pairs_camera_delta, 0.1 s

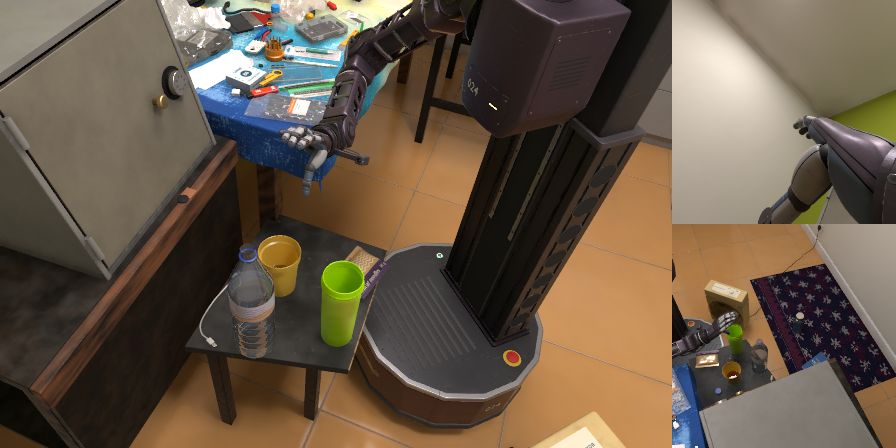R -63 -84 910, -40 81 -43, -4 -49 -87, 81, tips 13 -31 89, 18 110 90, 3 110 91, -11 111 88, -25 104 72. Camera 1041, 6 -68 -73

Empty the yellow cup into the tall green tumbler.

position x=-1 y=+2 z=+2 rotation rx=-6.5 ry=+11.9 rz=-14.3 thumb thumb_x=+0 thumb_y=+0 thumb_z=+0 index index_x=+0 index_y=-1 index_z=+1 ring ring_x=+0 ring_y=+0 ring_z=+0 little little_x=+0 little_y=+1 little_z=-1
